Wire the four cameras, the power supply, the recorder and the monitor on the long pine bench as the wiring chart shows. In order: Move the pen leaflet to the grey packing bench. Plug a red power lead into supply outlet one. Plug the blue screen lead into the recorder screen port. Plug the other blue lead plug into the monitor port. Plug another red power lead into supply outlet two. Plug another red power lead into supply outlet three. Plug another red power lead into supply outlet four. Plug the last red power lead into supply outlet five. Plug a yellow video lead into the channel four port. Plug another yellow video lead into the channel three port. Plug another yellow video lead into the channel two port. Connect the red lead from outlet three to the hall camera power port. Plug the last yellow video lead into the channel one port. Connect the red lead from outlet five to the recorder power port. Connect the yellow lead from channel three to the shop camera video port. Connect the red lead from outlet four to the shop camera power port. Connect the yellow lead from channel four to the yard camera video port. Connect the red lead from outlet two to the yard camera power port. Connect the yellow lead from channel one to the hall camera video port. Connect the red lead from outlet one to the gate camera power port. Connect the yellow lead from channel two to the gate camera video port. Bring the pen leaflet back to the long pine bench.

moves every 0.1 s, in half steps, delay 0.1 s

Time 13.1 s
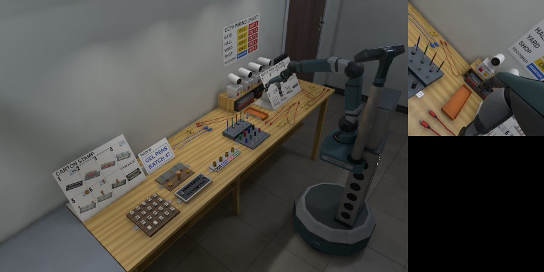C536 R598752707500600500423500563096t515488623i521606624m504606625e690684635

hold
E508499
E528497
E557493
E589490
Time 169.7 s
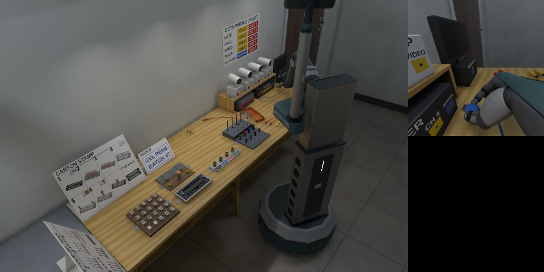C536 R633802826449566555571497570007t516531624i516560625m506545562e640698723

R482500518
R492500508t502515495i503485495
Ri502486495
hold
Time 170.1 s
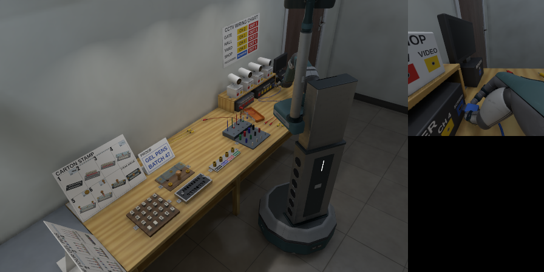C536 R630802829448566555570496571007t516531624i516560625m506545563e638702724

hold
R498498500
R498500502
R497500505
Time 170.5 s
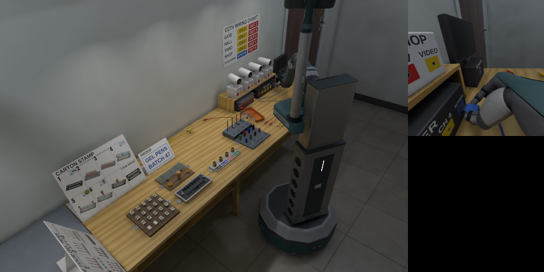C536 R629802830448566555570496571007t516531624i516560625m506545563e638702724

hold
R497498503
R497500503500498500500
R497500503
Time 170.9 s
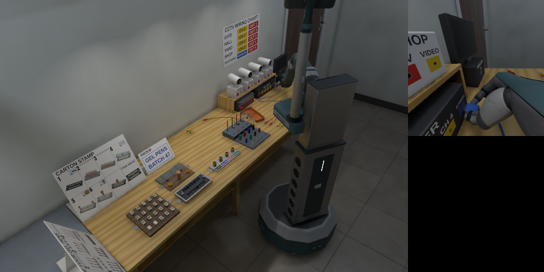C536 R629802830448566554570496572007t516531624i516560625m506545563e638703724

R497500503
R495500505
Rt502518494i503482493
R497500503t503521493i504479491
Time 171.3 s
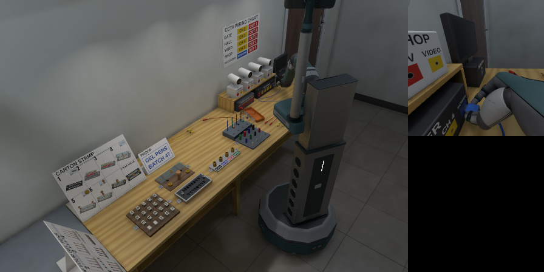C536 R628802831448566554570496572007t515531624i516560625m506545563e637703724

R497500505t503524491i504476489
Rt504527490i505473488
Rt504530487i503471485
Rt505532486i502470484
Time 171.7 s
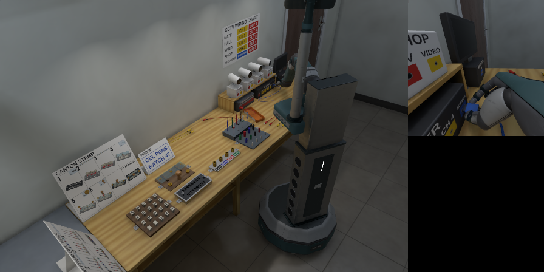C536 R628802831448566554570496572006t514531624i518559625m506545563e637704724

Ri505470485
Rt507531487
hold
Rt507529488i505472487
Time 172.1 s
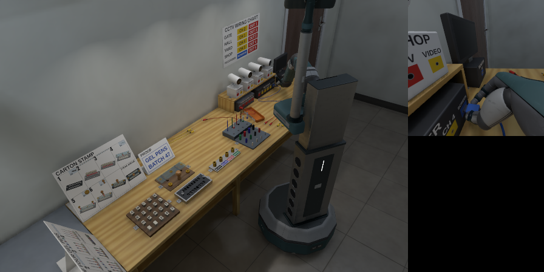C536 R628802831448566554570496572006t514531624i516560625m506545563e637704724

Rt506524491i504477490
R497500503t505521493i503480492
R498500500503502503500t505519494i503482493
R498502500506504509500t505517495i503484494
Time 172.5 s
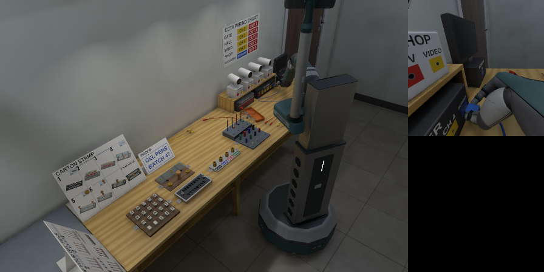C536 R628802831447565554570496572007t515531624i516560625m506545563e637703724

R498504500507506513500t504516495i502485495
R498504500507506513500t504515495i502486495
R497504503507506511500t504515496i502487496
R497502503506504509500t504514496
